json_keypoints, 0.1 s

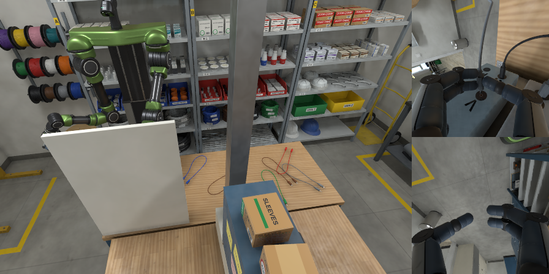R 303 -521 153, 22 -4 -97, 17 99 0, 21, tips 0 -20 130, 12 18 130, -12 18 130. L 724 -69 189, 13 -71 -70, 15 71 -69, 5, tips 0 12 128, 12 -11 130, -12 -10 131. Base. Camera 1505 327 1113, -78 9 -63, 14 99 -3
{"right": {"points": [276.8, -516.4, 270.0, 299.6, -541.2, 153.0, 306.5, -500.5, 153.0], "thumb": [0.0, -20.0, 129.7], "index": [11.5, 18.4, 130.4], "middle": [-11.5, 18.4, 130.3]}, "left": {"points": [708.1, 16.1, 272.3, 725.4, -59.7, 179.9, 721.7, -77.6, 197.4], "thumb": [0.0, 11.7, 127.6], "index": [11.5, -11.0, 130.1], "middle": [-11.5, -10.5, 130.8]}, "base": [0.0, 0.0, 0.000]}

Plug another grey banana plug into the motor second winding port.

{"right": {"points": [276.5, -516.2, 270.1, 299.4, -541.2, 153.1, 306.3, -500.3, 153.1], "thumb": [0.0, -19.6, 128.9], "index": [11.5, 18.2, 130.3], "middle": [-11.5, 19.3, 130.2]}, "left": {"points": [716.8, 16.5, 272.5, 734.2, -60.9, 181.9, 731.3, -75.1, 195.6], "thumb": [0.0, 5.7, 124.4], "index": [11.5, -5.9, 127.8], "middle": [-11.5, -3.9, 127.4]}, "base": [0.0, -0.1, 0.000]}
